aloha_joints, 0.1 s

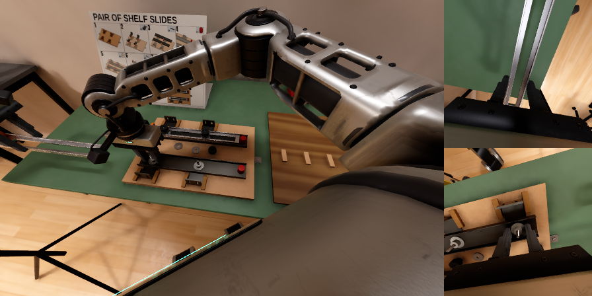R joints 91 3 -101 86 -88 79 -64, 403 62 20, 0 0 -100, 54 84 0, 29. L joints 97 44 -104 63 99 -85 76, 555 344 77, 0 0 -100, -84 54 0, 38. Torso joints 385. Base. Head -25 54. Camera 106 -30 392, 53 -24 -81, -42 -91 0
[1.700, 0.772, -1.807, 1.108, 1.719, -1.479, 1.322, 0.35, 1.586, 0.049, -1.768, 1.502, -1.541, 1.373, -1.123, 0.26, 0.385, 0.000, 0.000, 0.000, -0.433, 0.950]

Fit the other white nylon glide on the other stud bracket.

[1.711, 0.774, -1.803, 1.117, 1.721, -1.491, 1.329, 0.27, 1.608, 0.053, -1.751, 1.510, -1.522, 1.393, -1.122, 0.26, 0.385, 0.000, 0.000, 0.000, -0.432, 0.949]
